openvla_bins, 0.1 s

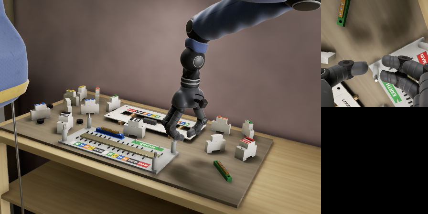R 79 100 1239, -8 94 33, -86 10 -50, 21, tips 0 -23 159, 15 21 161, -15 21 160. Base. Camera 598, 8 -94 -33

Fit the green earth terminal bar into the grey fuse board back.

145 133 119 127 137 131 37 128 128 128 128 128 128 128 128 128 128 128 128
